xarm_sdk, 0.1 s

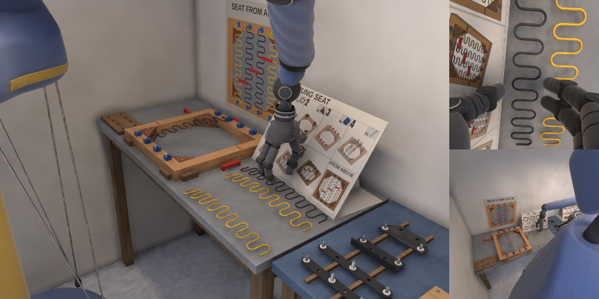R 479 -664 66, 0 1 -100, -92 40 1, 52, tips 0 -38 177, 15 37 178, -15 37 178. Base. Camera -541 -1128 696, 75 49 -45, 55 -84 0
arm.set_servo_cartesian([478.6, -664.0, 65.5, 179.6, 0.3, -113.4])
arm.set_gripper_position(293)
arm.move_thumb(0.0, -38.1, 176.6)
arm.move_index(15.2, 37.0, 178.4)
arm.move_middle(-15.2, 36.7, 178.1)
base.move(0.0, 0.0, 0.0)

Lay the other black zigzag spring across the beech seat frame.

arm.set_servo_cartesian([477.6, -663.6, 63.3, 179.6, 0.3, -113.4])
arm.set_gripper_position(294)
arm.move_thumb(0.0, -37.3, 176.5)
arm.move_index(15.2, 36.8, 178.3)
